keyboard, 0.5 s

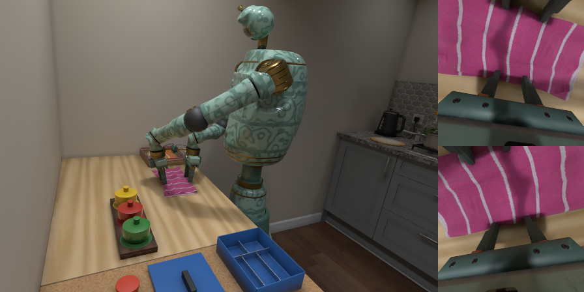R -98 524 1189, -8 100 -4, -39 0 92, 55. L -211 522 1134, 19 98 9, 43 0 -90, 45. Base. Camera 537, 3 28 96, 99 -10 0

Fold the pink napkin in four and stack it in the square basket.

R> l1 x5
